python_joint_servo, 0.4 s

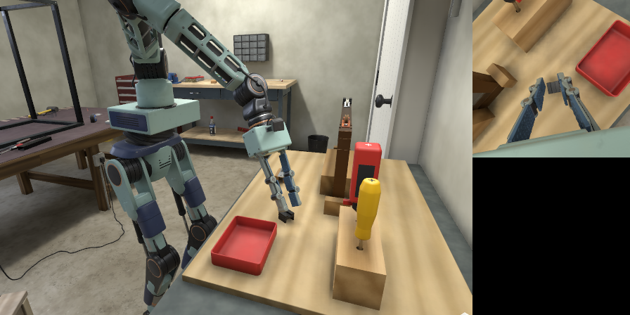R joints 51 59 50 107 -108 38 -89, 620 -169 70, 47 -21 -86, -41 -91 0, 30. Torso joints 415. Camera 835 -728 398, -50 79 -35, 85 53 -3
arm.servo_j([0.898, 1.029, 0.873, 1.873, -1.876, 0.669, -1.554])
arm.gripper.move(0.030)
torso.move(0.415)

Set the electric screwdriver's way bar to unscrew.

arm.servo_j([0.991, 1.032, 0.872, 1.829, -2.004, 0.449, -1.726])
arm.gripper.move(0.000)
